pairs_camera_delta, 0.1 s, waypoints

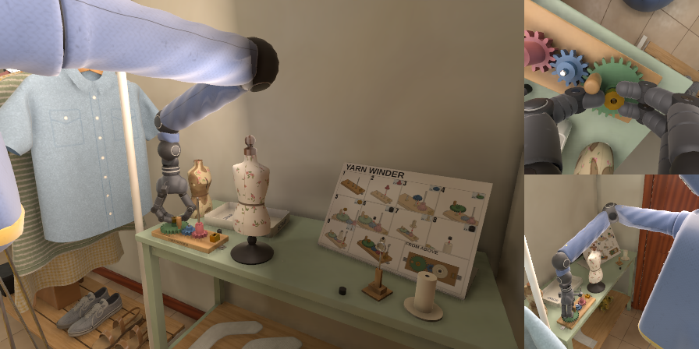R -319 170 1065, 0 97 23, -100 -2 9, 14, tips 0 -20 158, 15 15 159, -15 19 161. Base. Camera 469, -1 -97 -24

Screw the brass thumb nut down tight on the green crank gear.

position x=-1 y=-1 z=+1 rotation rx=+0.3 ry=+14.1 rz=+3.6 grip=-14 thumb thumb_x=+0 thumb_y=+14 thumb_z=-9 index index_x=+0 index_y=-8 index_z=-4 middle middle_x=+0 middle_y=-15 middle_z=-7 | base forward=+0 left=+0 turn_left=+0.1
